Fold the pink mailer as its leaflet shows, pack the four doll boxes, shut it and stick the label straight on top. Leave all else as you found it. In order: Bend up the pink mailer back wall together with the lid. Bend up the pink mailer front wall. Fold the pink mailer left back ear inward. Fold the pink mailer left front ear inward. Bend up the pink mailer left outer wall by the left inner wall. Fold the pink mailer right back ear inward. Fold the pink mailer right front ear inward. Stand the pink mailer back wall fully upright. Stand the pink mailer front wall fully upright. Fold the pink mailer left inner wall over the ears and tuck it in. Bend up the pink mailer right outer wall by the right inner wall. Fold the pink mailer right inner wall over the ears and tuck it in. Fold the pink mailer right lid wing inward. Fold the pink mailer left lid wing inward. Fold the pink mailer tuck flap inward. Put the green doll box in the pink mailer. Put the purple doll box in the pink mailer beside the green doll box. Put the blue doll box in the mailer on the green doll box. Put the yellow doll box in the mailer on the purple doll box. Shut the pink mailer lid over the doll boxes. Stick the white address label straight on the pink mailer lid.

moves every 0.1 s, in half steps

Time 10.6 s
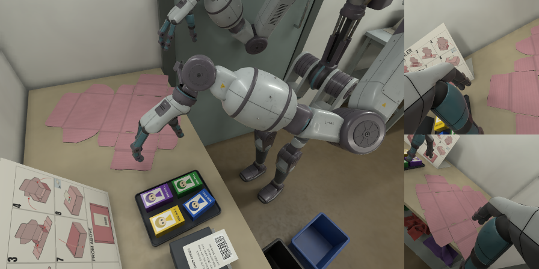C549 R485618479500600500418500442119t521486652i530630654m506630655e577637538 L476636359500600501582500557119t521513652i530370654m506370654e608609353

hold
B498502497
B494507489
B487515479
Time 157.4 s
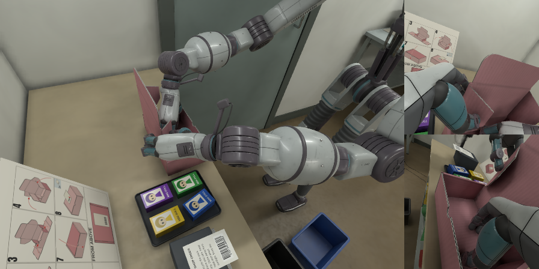C549 R482664391500600499481499402055t522520654i530595655m506596654e566611494 L479627358463559572590502544041t520471652i530410654m506409654e633625344

Ri500501499 L492504507t502498500
L491504506t502498500i500502500m500502500
L492504507m500502500
L492504507t501498500i500501500
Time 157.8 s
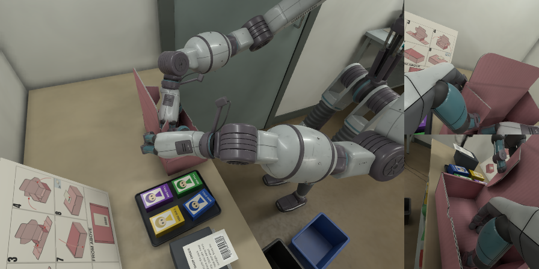C549 R483664391500600500482500402055t522520654i530596654m506596654e566611494 L478627360463559572590502544038t521470652i530413654m506412654e632626344

L491504506t501498500i500501500m500502500
L491504506t501498500i500501500
Rt500505499 L491504506t501498500i500502500
L491504506t501497500m500501500
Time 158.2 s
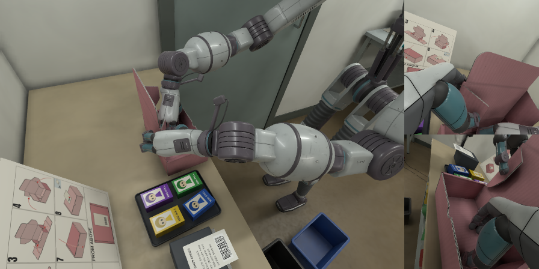C549 R483664391500600500482500402055t521520653i530596654m506596654e566611494 L477627361463559572590502544035t521469652i530414654m506413654e631625345

L493504503
L493504503i500501500m500501500
Lt501498500i500501500m500502500
Rt500505500 L494504502t501498500i500501500
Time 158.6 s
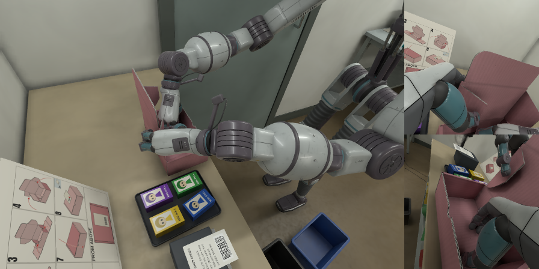C549 R483664391500600500482500402055t521520653i530596654m506596654e566611494 L476627362463559572590502544031t521467652i530416654m506415654e630625346

L494504500t501497500i500502500
Rm501500500 L492504501t501496499i500503500m500502500
Lt501495499i500503500m500502500
L494502502t501494499i500504500m500503500
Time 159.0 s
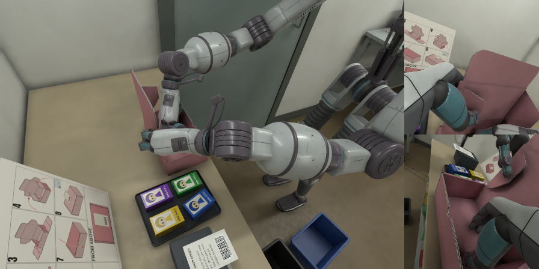C549 R483664391500600500482500402056t521520653i530596654m506596654e566611494 L475627362463559572590502544025t521463652i530419654m506417654e630625346

L497502499t501494499i500504499
Rm499500500 Lt501493499i500504499m500503499
L500504496t501493499i500504499m500503499
L502504495t501493498i500505499m500503499
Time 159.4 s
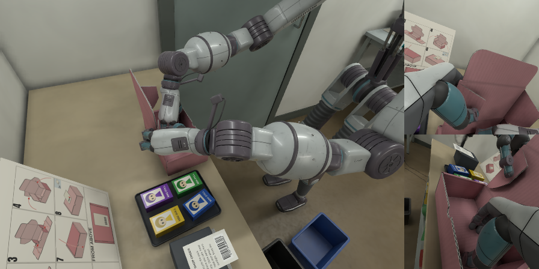C549 R483664391500600500482500402055t522520653i530596654m506596654e566611494 L476627362463559572590502544017t522458651i530422653m506421653e630625346

L502504495t501493498i500506499m500503500
L502502495t500493498i500506499m500503500
L502502495t500493499i499506499m500503500
Rt499504500 L504504494t500495499i500504499
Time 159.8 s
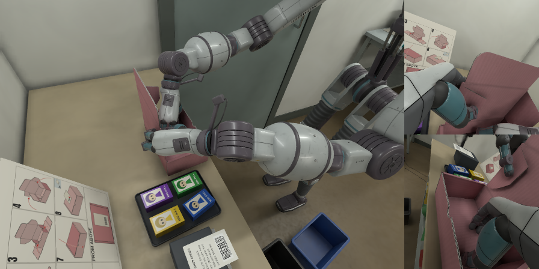C549 R483664391500600500482500402055t522520653i530596654m505596654e566611494 L477627361463559572590502544008t522453650i530426653m506424653e630625346

Rt499504501 L507504491t500500499i500500499m500499500
L510504487t500501500i501500500m500499500
L511502485t500502500i500499500
L512502482m500499500
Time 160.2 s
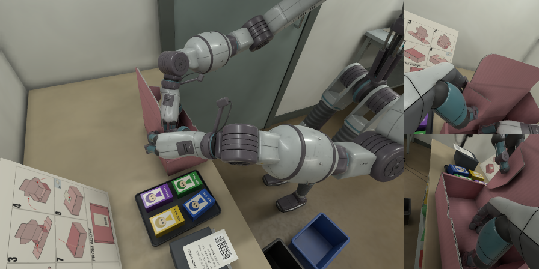C549 R483664391500600500481500402055t521520654i530596654m505596654e566611494 L479627359463559572590502544013t522456651i530423653m506423653e633626344

L511502480t500501500m500499500
L512502478i500500499m500499500
Rt500504499 L516502470t500503500i500497500m500495500
L516500461t500502500i500499500m500497500
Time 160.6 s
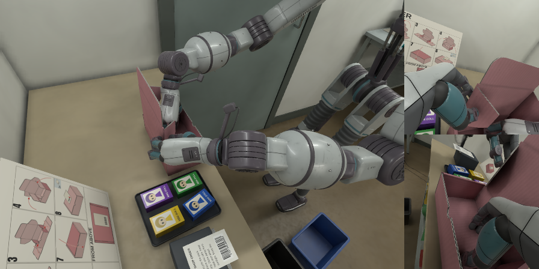C549 R483664391500600500481500402055t521520654i530596654m505596654e566611494 L483627353463559572590502544019t522459651i530421653m506419653e636626342

L520492453t500505500i500496500m500495500
L521480446t500510502i500492501m500493501
L522470442t499512502i500491501m500493501
L522466442m500495501
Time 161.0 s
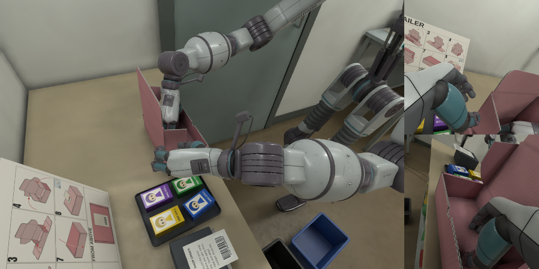C549 R483664391500600500482500402056t521520653i530596654m505596654e566611494 L488622342463559572590502544037t521470653i530412654m506412654e639624335

L513478462t500506500i500497500
Lt500503500
Lm500499500
hold
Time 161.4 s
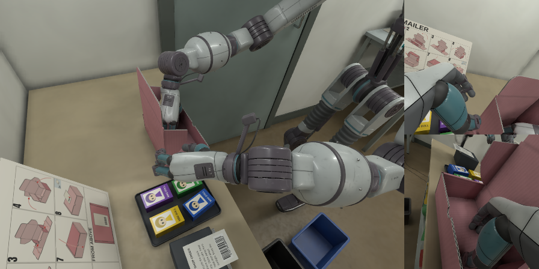C549 R483664391500600500482500402056t521520653i530596654m505596654e566611494 L489620339463559572590502544043t521474653i530411654m506410654e641623332

hold
hold
L499504498
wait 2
L497504499
Rt500503500
hold
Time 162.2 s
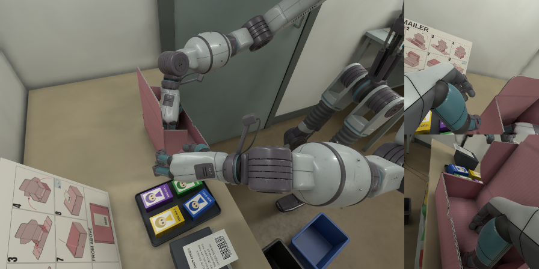C549 R483664391500600500482500402056t521520653i530596654m505596654e566611494 L490620339463559572590502544043t521474653i530411654m506410654e641623332

L493514509500498500500t500501500i500499500m500499500
L486536529501496497500
L480546547
Rt500504500 L477534550501498497500
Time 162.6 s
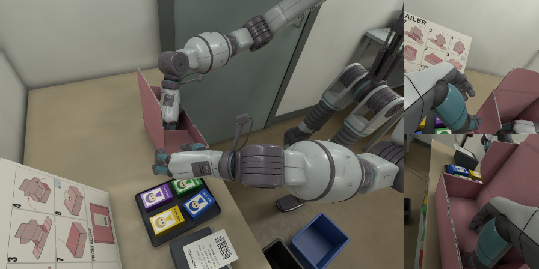C549 R483664391500600500482500402056t521520653i530596654m505596654e566611494 L488626344463559572589500546045t521475653i530410654m506409654e640625336

L477518548500498500500t500499500
L476508547t501496500i499502500m500502500
L477502540t500498500m500503500
L481500527t500496500m500502500
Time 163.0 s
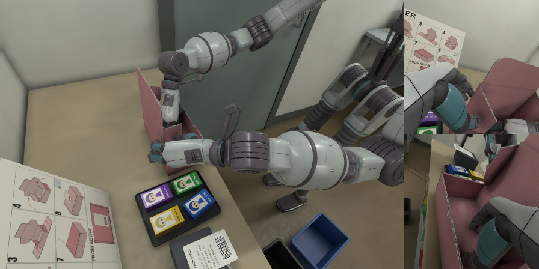C549 R483664391500600500482500402056t521520653i530596654m505596654e566611494 L483627354462559572589500546041t521472653i530411654m506411654e637627342

L486502519t501489498i500507499m500504499
L487504516t502485497i500509498m500505498
L488504513t501493499i500504499m500502499
L489504511t501500501i500500501m500501501
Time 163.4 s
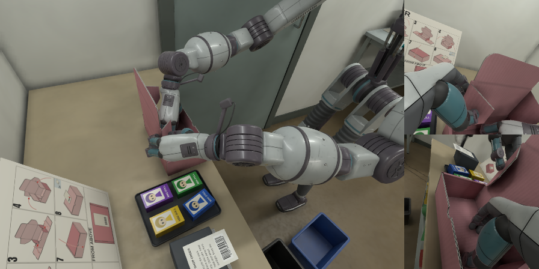C549 R483664391500600500482500402056t521520653i530596654m505596654e566611494 L481627358462559572589500546024t521461651i529418653m506415653e635627344

L490504508t501501501i500501501m500501501
L490504506i500501500
L490502506i500502500m500502500
L490502506m500502500
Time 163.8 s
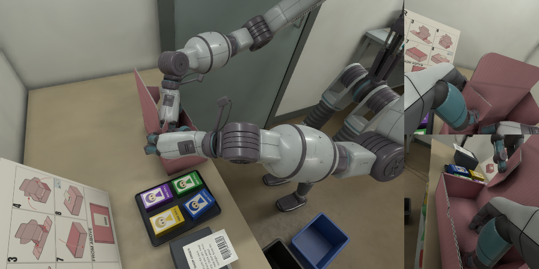C549 R483664391500600500482500402056t521520653i530596654m505596654e566611494 L479627360462559572589500546025t521463652i529418654m506416654e633626345

L491504506
L491504504i500501500m500502500
L491502504t500498500
hold
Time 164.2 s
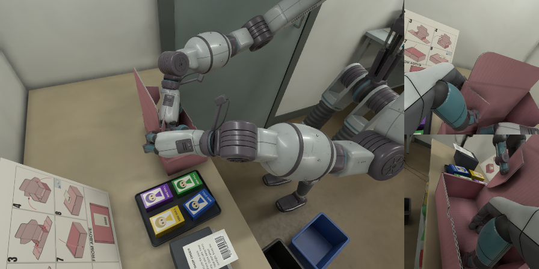C549 R483664391500600500482500402056t521520653i530596654m505596654e566611494 L478627361462559572589500546023t521463652i529420654m506419654e632626346

L494504500i500501500m500501500
L492504501t501498500
Li500502500m500501500
L492504501t501497500i500502500m500501500
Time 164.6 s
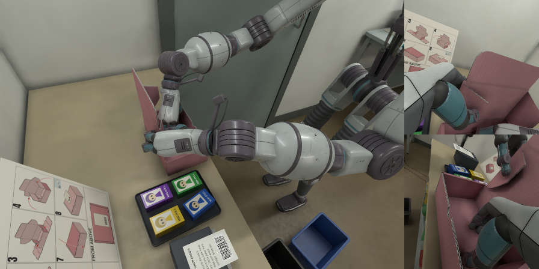C549 R483664391500600500482500402056t521520653i530596654m505596654e566611494 L477627361462559572589501546021t521461652i529421654m506420654e631626346

Lt501496500i500503500m500502500
Lt501495499i500503499m500502499
Lt501494499i500504499m500503500
Lt501494499i500504499m500503500
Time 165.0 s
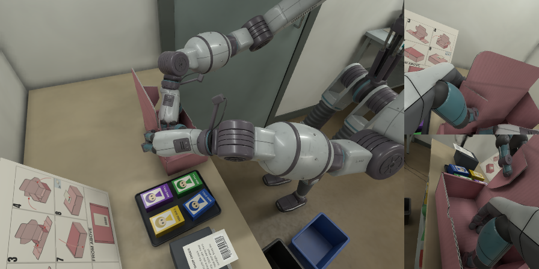C549 R483664391500600500482500402056t521520653i530596654m505596654e566611494 L476627361462559572589501546015t522458652i529423653m506422653e631626346

Lt501494499i500504499m500503500
L497502499t500493498i500505499m500503499
Lt500492498i500506499m500503499
L501502497i500506499m500503499
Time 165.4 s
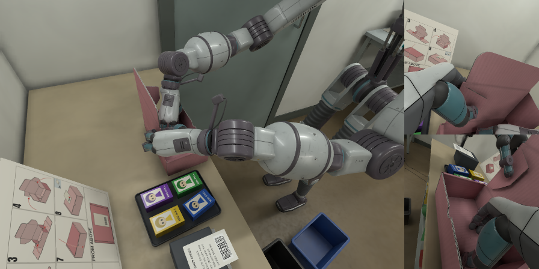C549 R483664391500600500481500402056t521520653i530596654m505596654e566611494 L476627361462559572589500547007t522453651i529427653m506426653e631626346

L502502495
L502502495t501492498i500507498m500503500
L502502495t500496499i500503499m500501500
L502504495t500500499i500499500m500499500
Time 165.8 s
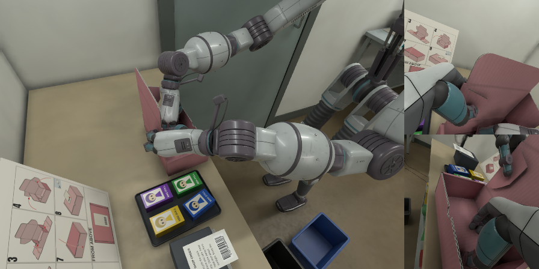C549 R483664391500600500482500402055t521521653i530596654m505596654e566611494 L477627361462559572589500546006t522453652i530427653m506427653e632626346

L502504495t500500499
Rt500502501 L504502494
L505502491t500499500
L508502488t500499500
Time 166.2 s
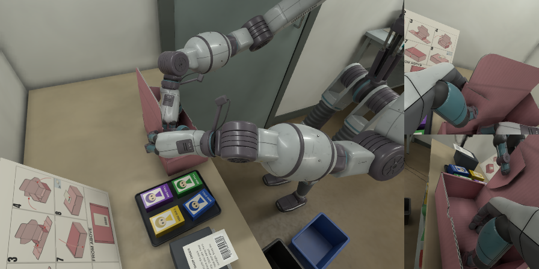C549 R483664391500600500482500402055t521521654i530596654m505596654e566611494 L478627360462559572589500547010t522455651i530425654m506425654e633626345

L510502487t500502500i500498499m500497499
Rt500502500 L512502487t500509501i500492500m500492500
L515502483t500505500i500496500m500496500
L513502479t500508500i500494500m500495500
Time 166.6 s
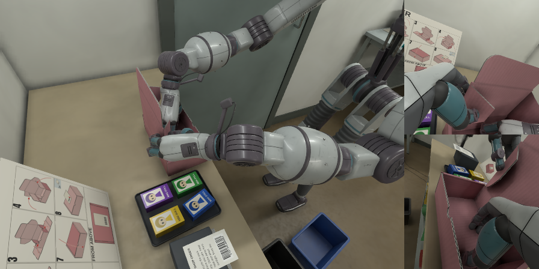C549 R483664391500600500482500402055t521521654i530596654m505596654e566611494 L482627356462559571588501547024t522463652i530419654m506418654e636627343

Rt500501499 L514502475t500506500i500497500m500498500
L515502468t500510501i500493501m500494501
L519496458t500506501i500496501m500496501
L520484449t500506501i500494501m500494501
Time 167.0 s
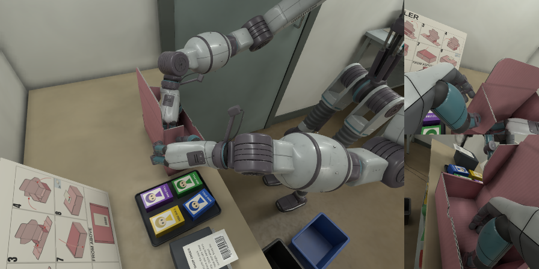C549 R483664391500600500482499402055t521520653i530596654m505596654e566611494 L486627350462559571588501547038t521471653i530413655m506413654e639626339

L522474443t500503500i500497500
L525468440
L519472451
Rt500501501 L507488475
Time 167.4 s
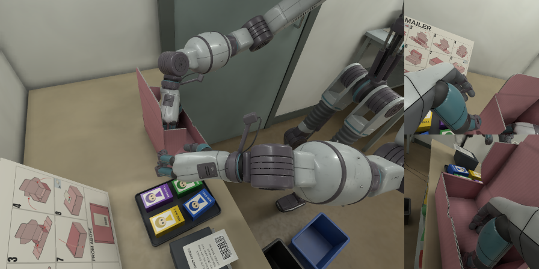C549 R483664391500600499482499402055t521520653i530596654m505596654e566611494 L491620338462559571588501547044t521474653i530410655m506410655e642624332

hold
L496504502
hold
hold
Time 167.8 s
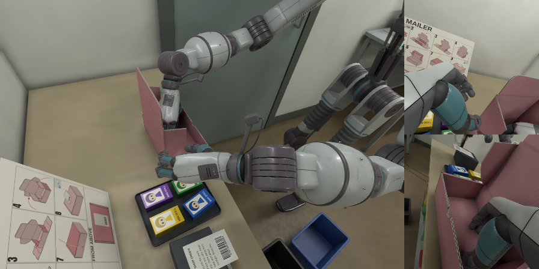C549 R483664391500600500482499402055t521520653i530596654m505596654e566611494 L491620338462559572589501546044t521474653i530410655m506410655e642623332

L507462506483500490500t500499500
L514420514466500479500t500498500i500502500m500502500
L518400517457498479500t500497500m500501500
L515412522458500476500t500492499i500505499m500503499
